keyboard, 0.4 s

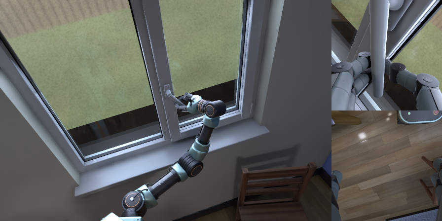R -65 1083 -102, 0 100 0, 3 0 100, 126, tips 0 -75 146, 12 74 147, -12 74 147. L -49 771 888, -67 29 68, 53 -46 71, 0, tips 0 -1 140, 12 -10 146, -12 -10 146. Camera 2123, -10 68 73, 99 15 0

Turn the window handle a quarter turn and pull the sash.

L> d16 r17 w4 i4 l16 index 0 -1 1
